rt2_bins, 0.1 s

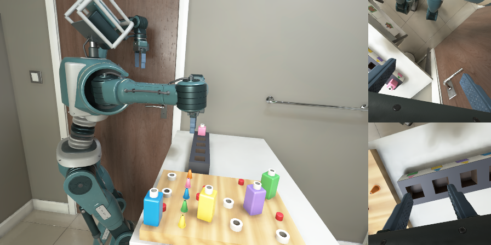R 411 -216 181, 2 0 -100, 57 82 1, 60. L 266 147 427, 0 0 -100, 0 100 0, 110. Base. Camera -46 -980 479, 45 84 -29, 89 -45 7

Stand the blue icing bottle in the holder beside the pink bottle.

0 116 114 127 128 128 128 117 128 128 128 128 128 128 0 128 128 128
